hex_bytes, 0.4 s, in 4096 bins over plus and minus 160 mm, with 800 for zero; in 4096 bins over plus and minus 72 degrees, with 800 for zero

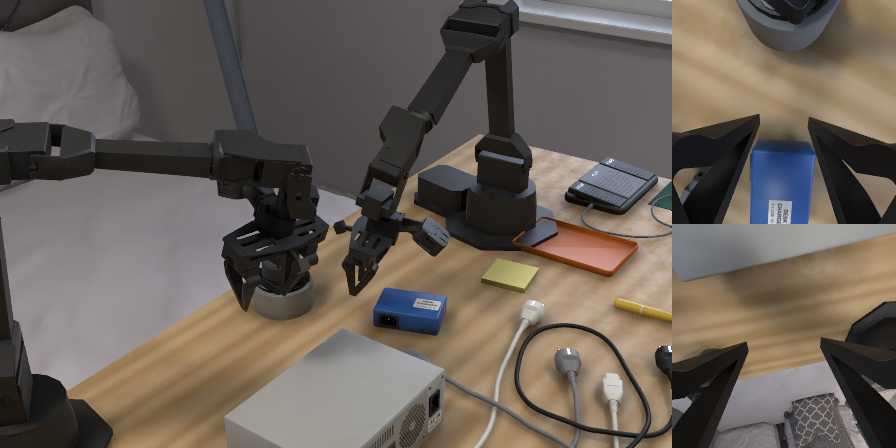R -115 645 1044, -27 96 12, -70 -11 -70, 66. L 17 758 1252, -22 97 5, 30 2 95, 44. Camera 817, -1 46 89, 100 3 0

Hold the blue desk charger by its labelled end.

80080080080080080000080C7F482F7F28027E7551
